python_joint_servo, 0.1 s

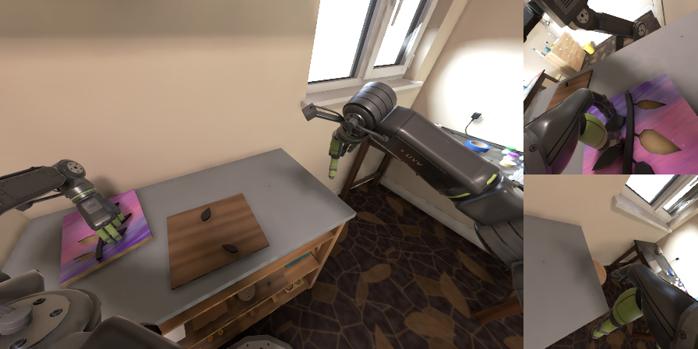R joints 88 16 -65 87 -128 98 -120, 568 -30 246, 0 0 -100, 100 0 0, 96, tips 15 -12 123, 21 106 124, 4 106 125, -13 107 122, -28 104 102. L joints 59 93 -81 66 126 -98 -138, 237 592 36, 0 0 -100, 30 95 0, 33, tips 15 -23 124, 24 -70 125, 6 -71 125, -10 -43 56, -22 -41 51. Torso joints 369. Base. Camera 103 31 548, 73 25 -64, 33 -94 0
right.servo_j([1.534, 0.287, -1.137, 1.520, -2.236, 1.705, -2.101])
right.gripper.move(0.096)
right.move_thumb(0.015, -0.012, 0.123)
right.move_index(0.021, 0.106, 0.124)
right.move_middle(0.004, 0.106, 0.125)
right.move_ring(-0.013, 0.107, 0.122)
right.move_little(-0.028, 0.104, 0.102)
left.servo_j([1.027, 1.618, -1.410, 1.158, 2.195, -1.708, -2.410])
left.gripper.move(0.033)
left.move_thumb(0.015, -0.023, 0.124)
left.move_index(0.024, -0.070, 0.125)
left.move_middle(0.006, -0.071, 0.125)
left.move_ring(-0.010, -0.043, 0.056)
left.move_little(-0.022, -0.041, 0.051)
torso.move(0.369)
base.move(0.000, 0.000, 0.000)

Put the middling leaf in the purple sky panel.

right.servo_j([1.533, 0.288, -1.137, 1.521, -2.235, 1.704, -2.101])
left.servo_j([1.051, 1.639, -1.373, 1.218, 2.171, -1.746, -2.370])
left.move_thumb(0.015, -0.022, 0.124)
left.move_index(0.024, -0.071, 0.125)
left.move_middle(0.006, -0.070, 0.125)
left.move_ring(-0.010, -0.041, 0.060)
left.move_little(-0.022, -0.040, 0.054)
